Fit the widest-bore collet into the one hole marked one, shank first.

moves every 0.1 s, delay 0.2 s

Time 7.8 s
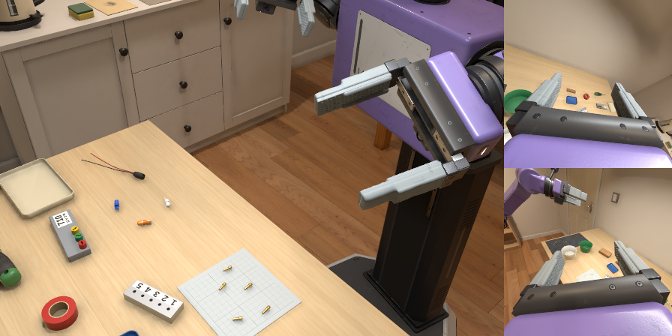C538 R504573433502520402405471492094e492568570 L514570344406526477468457584094e634606355

hold
R500497500 L500497500
R500490500e500491500 L500490500e500490500
R500481500e500482500 L500481500e500482500
R500476500e500476500 L500476501e500476500
R500477501e500476500 L501476501e500477500
R500483501e500481500 L500483500e501482501
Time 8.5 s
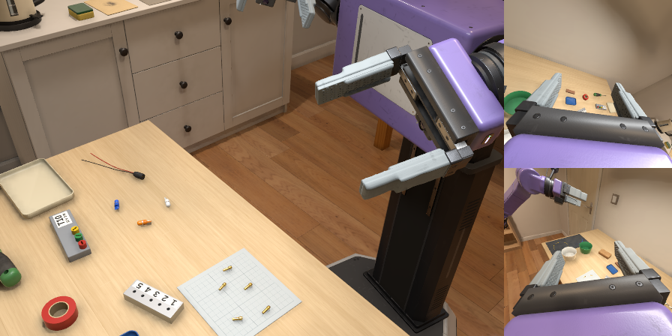C538 R504568433502520402404471492094e492563570 L514564344406526477468457584094e634600355

R500491500
hold
L500500500
hold
hold
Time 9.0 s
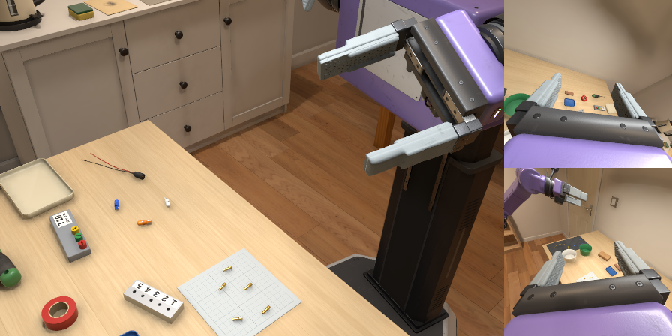C538 R504563433502520402404471492094e492558570 L514560344406526477468457584094e634596355

L499508506499499499500
L498518512498499498500
L495533519497498497500
L492542523496498497500
L485549524495497496500
L478550521495497496500
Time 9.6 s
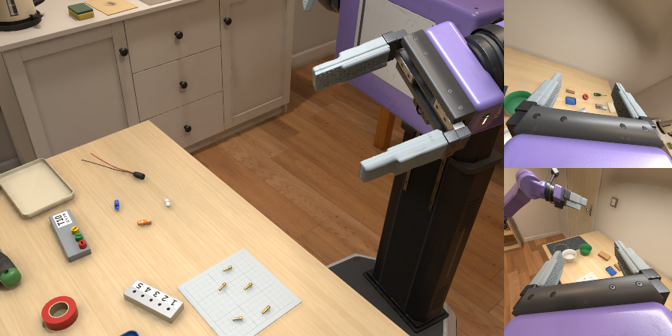C538 R504563433502520402405471492094e492558570 L513568349407527475465460585094e635598356

L471551518495497496500
L468551516495497496500
L468552516495497495500
L471552517495497495500
L475554520495497495500
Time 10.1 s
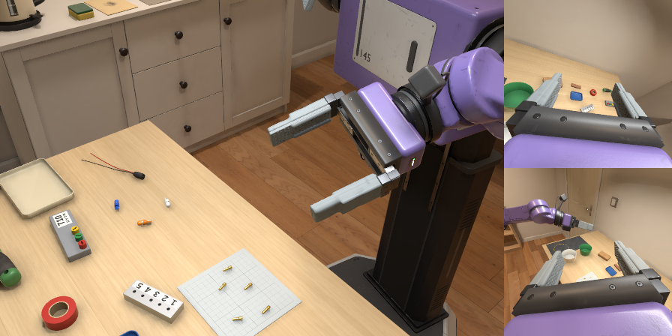C538 R504563433502520402404471492094e492558570 L502591358410531468459469586094e629591353

L480555523495497496500
L486555526494497496500
L492555528494497496500
L498554531495497496500
L503554533495496495500
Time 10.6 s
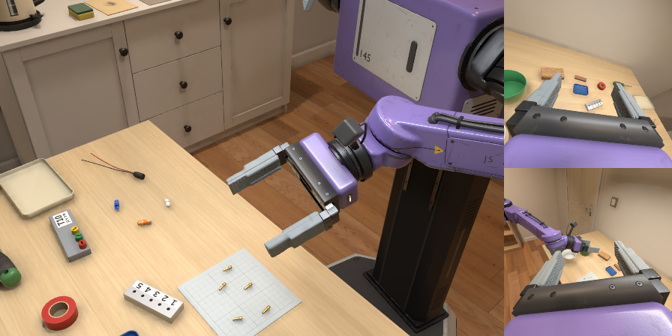C538 R504563433502520402404471492094e492558570 L492616367414534461453480586094e608577348

L509552534495497495500
L514550535495497496500
L519548535496497496500
L524546536496497496500
L527544535496497496500
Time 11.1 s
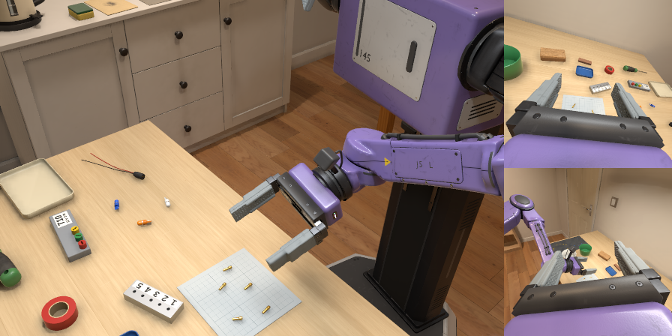C538 R504563433502520402404471492094e492558570 L496639382419536454448490585094e580576351

L529543534496498497500
L525539530496498497500
L520535524497498497500
L512524516498498498500
L507515508
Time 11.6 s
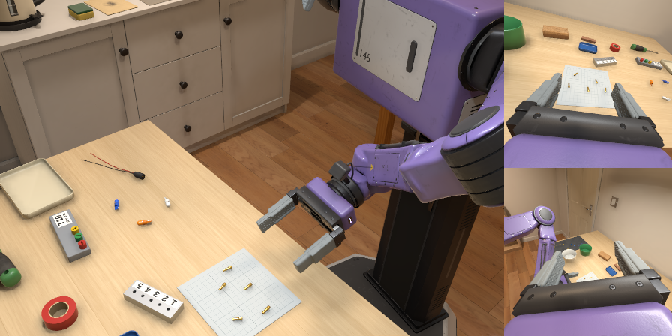C538 R504563433502520402404471492094e492558570 L507659397422537449444498583094e554585363

L503506503
L501502501500500499500
hold
hold
hold
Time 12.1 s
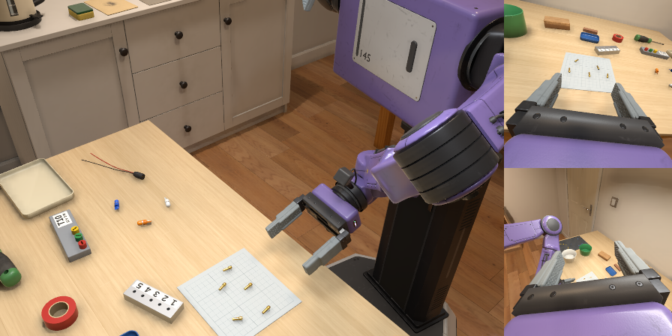C538 R504563433502520402405471492094e492558570 L510664400424537447443500582094e550588366

hold
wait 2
L496501494500502499460
L492503488500506499460
L486505479501510498460
L481507473501514497468
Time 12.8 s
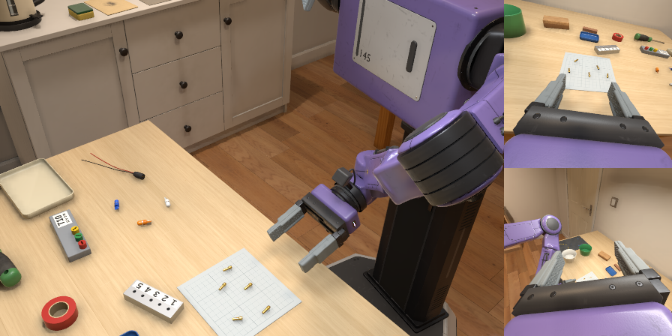C538 R504563433502520402404471492094e492558570 L508664399423538449445501584054e553588364

L478508467502517497500
L477509465502519496500
L477509465502519496500
L478509466502519496500
L482508471502516496500
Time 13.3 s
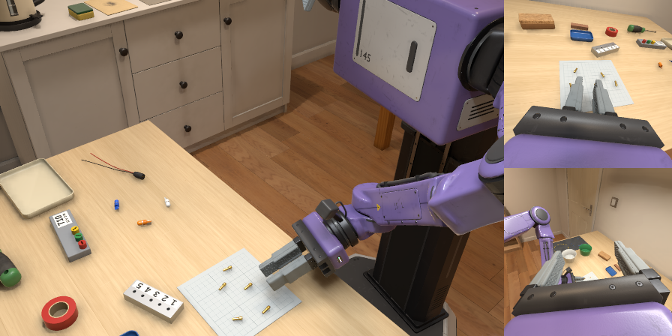C538 R504563433502520402405471492094e492558570 L497669383414543473470501595022e574583352

L486507476502513497500
L491504484501508498500
L495502491500505499500
L498500497500502499500
L499500499
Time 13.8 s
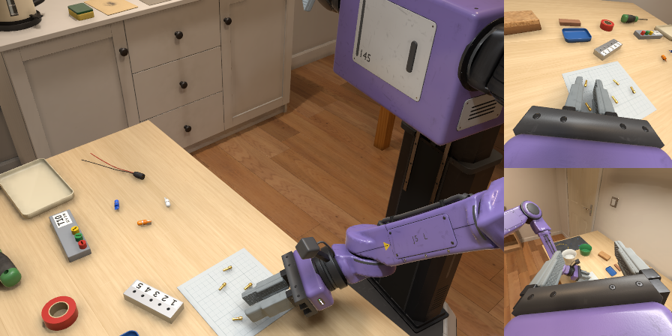C538 R504563433502520402404471492094e492558570 L492671375413547487485500599022e583581349

hold
hold
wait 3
L498501500500501500500
L495502500500502500500
L491504499500503500500
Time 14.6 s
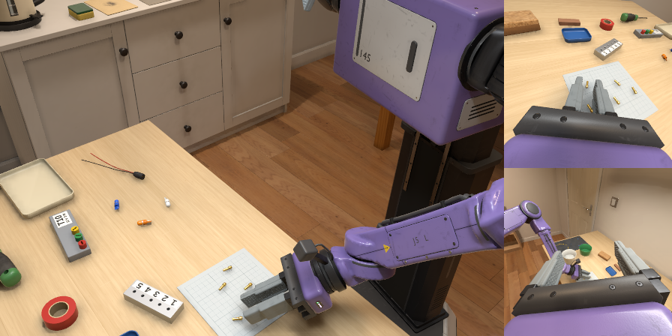C538 R504563433502520402405471492094e492558570 L492671375413547488486500599022e583580349

L490505499500503500500
L492506499500503500500
L494505500
L497504500
hold
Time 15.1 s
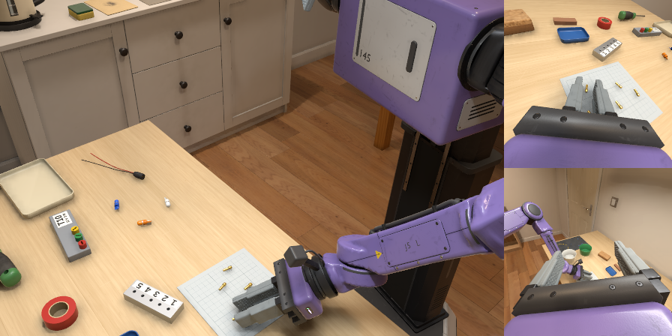C538 R504563433502520402404471492094e492558570 L488673375412547491490500600022e580582350

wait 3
L501499499
hold
L500500500
hold
hold
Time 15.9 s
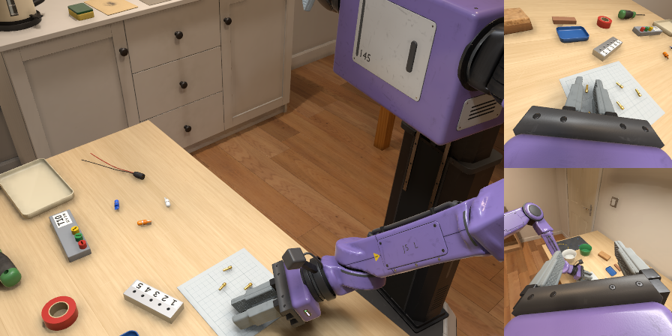C538 R504563433502520402405471492094e492558570 L488673374412547491490500600022e580582350

hold
L500500500500501500478
hold
L500500499500500500500
hold
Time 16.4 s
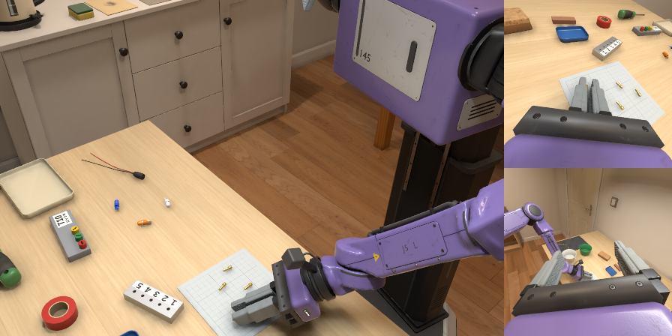C538 R504563433502520402405471492094e492558570 L488674375412547492491500600005e580582350

L500500500
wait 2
L501495500502498500500
L500489499505494499500
L499483499509490498500
L498480499511487497500
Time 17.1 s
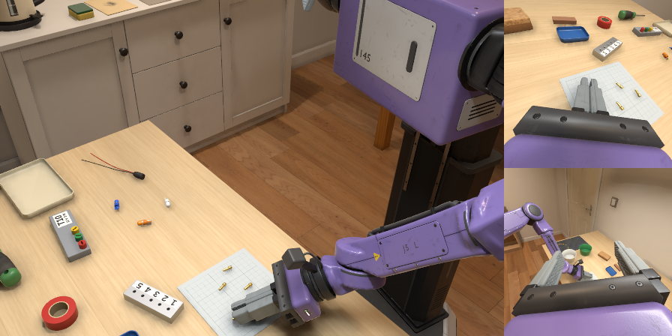C538 R504563433502520402404471492094e492558570 L488672374413548490488498599004e581581350

L496483499513485497500
L494487499514484497500
L491492499514484497500
L490494500514484496500
L490494500514484496500
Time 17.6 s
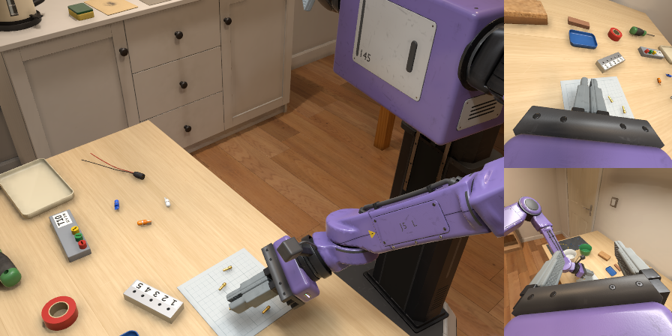C538 R504563433502520402405471492094e492558570 L486665374418554482466479592004e579575351

L490494500514484496500
L491495500514483497500
L491495500514483497500
L491496500514484497500
L491496501514484496500
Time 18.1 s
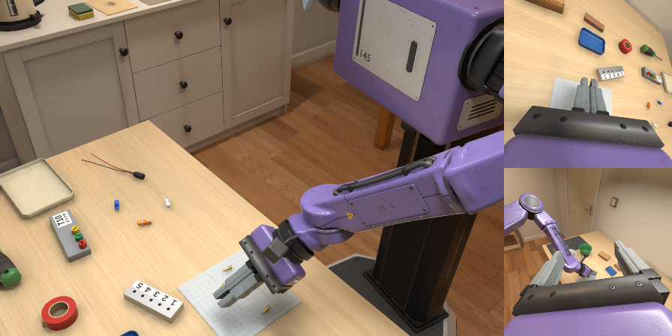C538 R504563433502520402405471492094e492558570 L481663374427564475442463573004e574572354

L491497501514484496500e488493507
L491497501514484496500e488494507
L490497501515484497500e490496506
L490497501515484497500
L491497501514483497500
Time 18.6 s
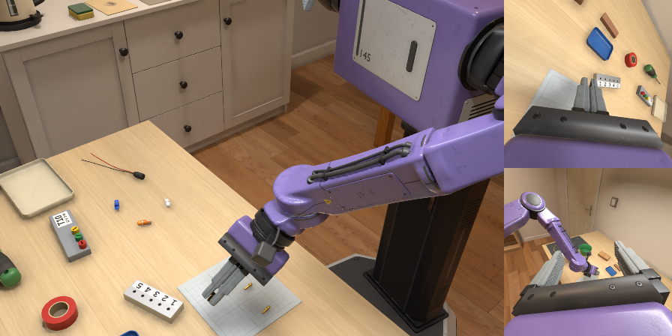C538 R504563433502520402404471492094e492558570 L477662374439575473423453543004e569570357

L491498501514484497500
L491500502514484496500
L490501502514484496500
L490501502514484496500
L490501502514484497500
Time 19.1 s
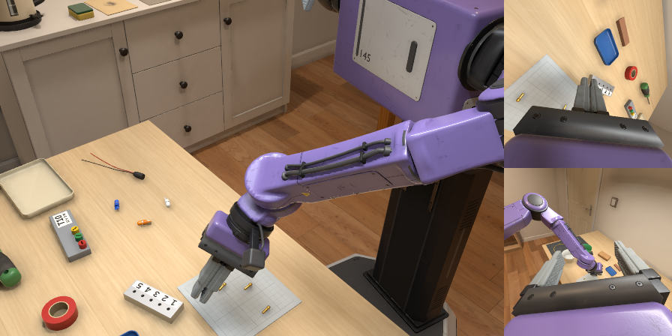C538 R504563433502520402405471492094e492558570 L473661375449583476414451514004e565571359

L491501502515484497500
L491501502515484497500
L491502502514484497500
L490502503514484497500
L491504503514484497500
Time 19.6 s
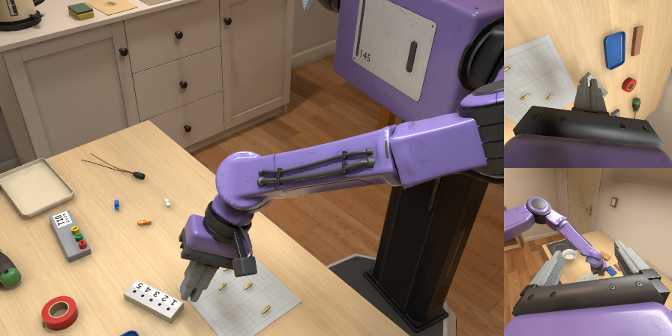C538 R504563433502520402405471492094e492558570 L469662376459590484412456481004e562574360

L491504502514484497500
L491505502514484497500
L491504503514484497500
L491505503514484497500
L491505503514484497500
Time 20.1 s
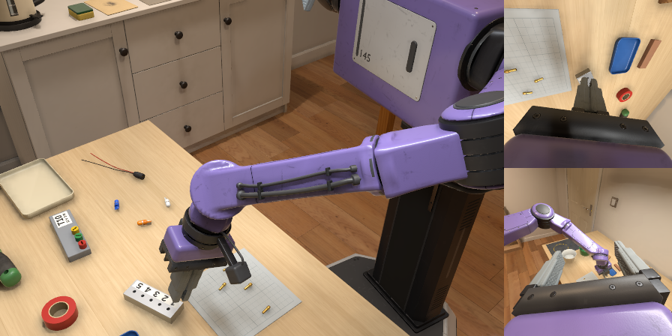C538 R504563433502520402405471492094e492558570 L464664377467594496420470448004e558580361

L492504502513485497500
L493503502511488498500
L496502501507492499500
L497501501504496499500
hold
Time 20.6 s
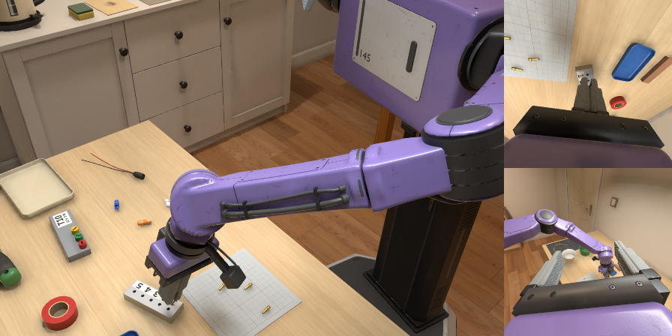C538 R504563433502520402404471492094e492558570 L461666378471595506430483430004e555585363

hold
hold
hold
L500500500500499500500
hold
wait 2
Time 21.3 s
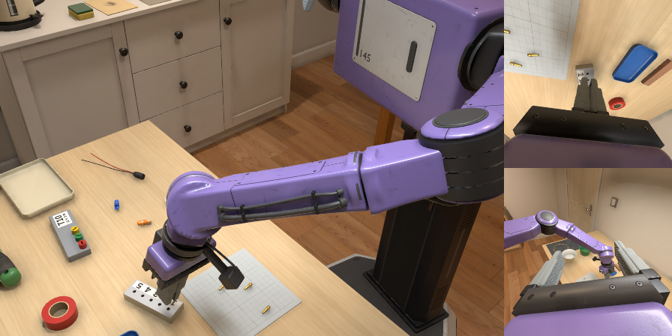C538 R504563433502520402405471492094e492558570 L460666378471596507432484429004e554585363

L502504498
L504508496
L505512494
L505512494
L503510496
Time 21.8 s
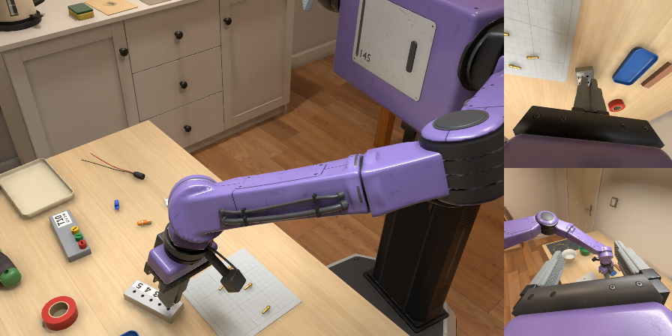C538 R504563433502520402405471492094e492558570 L461668377471596506432484429004e555586362

L502507498
L500504500
L500503500
L500502500502500500500
L500502500504500501500
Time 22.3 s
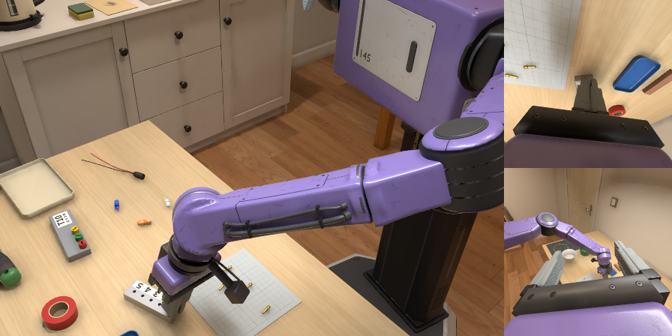C538 R504563433502520402404471492094e492558570 L462671376471596506432484429004e555588362

L500502500506500501500
L500502500507500501500
hold
L500500500503500500500
hold
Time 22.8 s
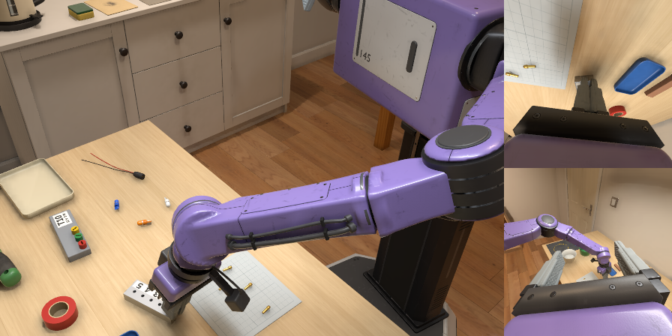C538 R504563433502520402405471492094e492558570 L462672376470594514432489428004e556590361

hold
hold
L500500500501500497500
L500501500503500495500
L500501500504500493500
L500501500504500494500
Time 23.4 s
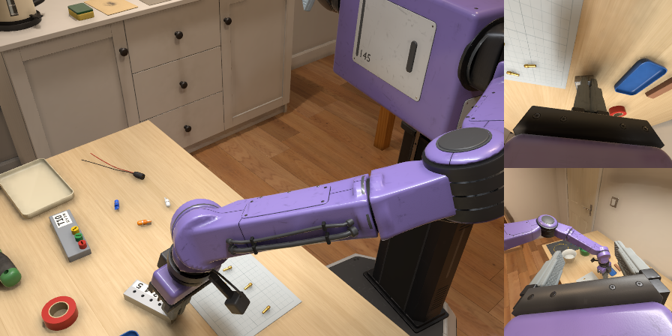C538 R504563433502520402405471492094e492558570 L462672376472595516432492427004e555591362

L500500500503500496500
hold
hold
hold
L500500500500500500513
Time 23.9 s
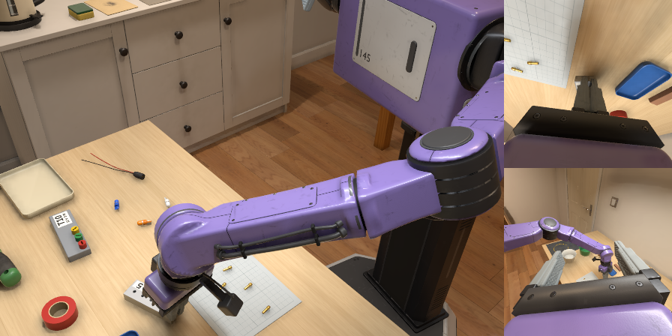C538 R504563433502520402405471492094e492558570 L462672376479596520431500427004e553592364

hold
hold
hold
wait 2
L500495500
L501489500
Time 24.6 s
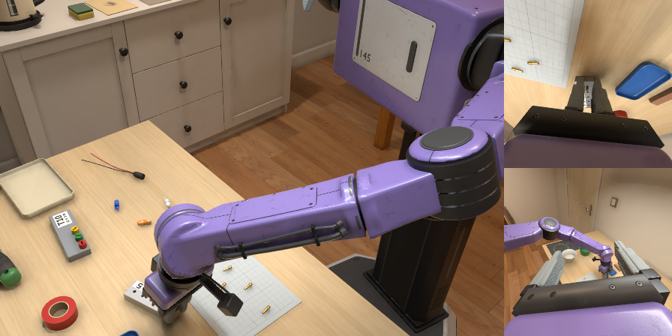C538 R504563433502520402404471492094e492558570 L462672376479596520431500427017e553592364

L503479501
L505471502
L508463503
L511460504
L513463504
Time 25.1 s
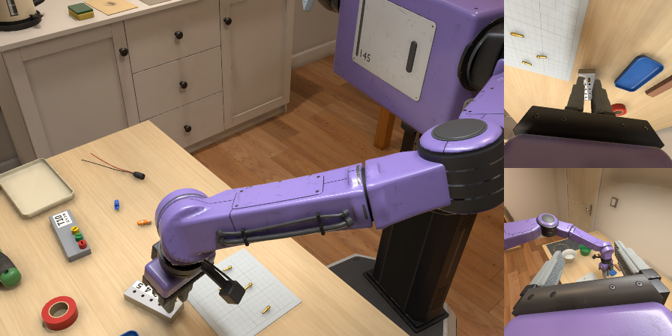C538 R504563433502520402404471492094e492558570 L464661377478596520432500427017e556586362

L512469503
L508480503
L504489502
L501496501
hold
